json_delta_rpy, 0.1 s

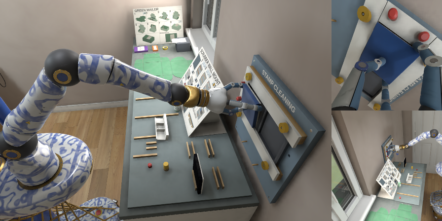R 830 47 324, 96 -1 -27, 27 5 96, 82, tips 0 -12 147, 66 31 147, -57 27 150. Base. Camera 528 -475 801, 3 74 -67, 100 -9 -4

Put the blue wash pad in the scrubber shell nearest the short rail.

{"arm": {"position": {"x": -3.2, "y": 0.2, "z": 0.3}, "rotation": {"roll": 0.0, "pitch": -0.2, "yaw": -0.4}, "grip": 0.47}}
